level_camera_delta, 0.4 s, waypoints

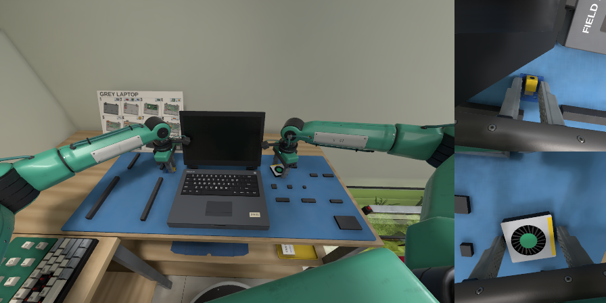R 234 512 458, -1 100 0, -23 0 97, 70. L -249 509 463, 1 100 0, -2 0 -100, 23. Base. Camera 1334, 0 66 75, 100 0 0

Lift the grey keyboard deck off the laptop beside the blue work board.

R500447498500498500500 L500451498500499500500 B500500500
